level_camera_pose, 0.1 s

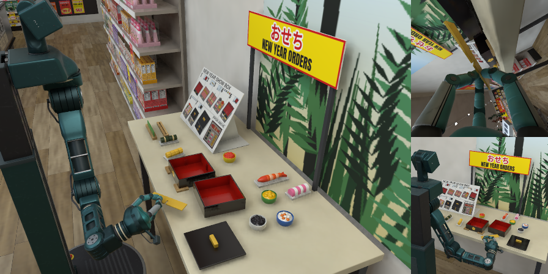R -178 758 901, 48 0 88, -76 50 41, 1, tips 0 -6 152, 11 6 153, -6 4 152. Base. Camera 810, -1 49 87, 100 2 0
R455689475548500588424550541001t500500500i500500500m500500500 B500500500

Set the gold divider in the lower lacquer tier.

R456689474548503588423550540000t500512493i484491491m513492491
